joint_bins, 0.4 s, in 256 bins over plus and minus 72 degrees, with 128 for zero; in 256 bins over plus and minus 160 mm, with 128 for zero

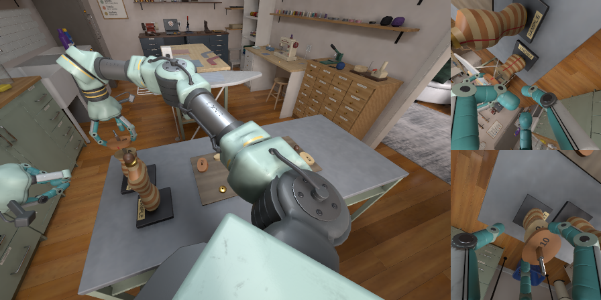R joints 103 28 -102 51 -116 112 27, 649 -285 228, 2 -2 -100, -75 66 -3, 83, tips 0 -48 147, 44 24 147, -44 24 147. L joints 71 13 -51 95 -142 101 149, 562 -74 243, 24 -59 -77, -29 71 -64, 9, tips 0 0 147, 17 -9 108, -16 -10 108. Torso joints 416. Base. Head -59 42. Camera 71 -72 598, 38 -63 -67, -85 -52 0

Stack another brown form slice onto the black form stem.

123 130 129 131 128 122 133 122 128 128 128 126 128 127 130 128 127 128 128 128 128 128 128 128 17 128 128 128 128 128 128 128 128 128 128 128 128 128 128 128
